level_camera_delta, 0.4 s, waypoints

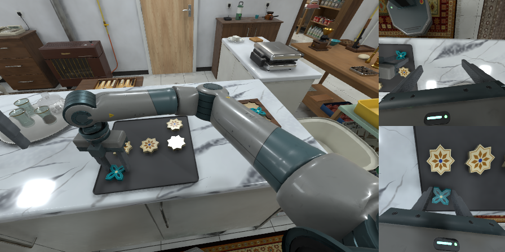R -252 489 293, 0 100 0, 100 0 -3, 61. L -491 312 236, 0 100 0, -96 0 -29, 128. Base. Head -17 44. Camera 1414, 0 70 72, 100 0 0

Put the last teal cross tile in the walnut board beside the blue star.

R500491500500500500484 L500500500500500500500 B500500500 E500500
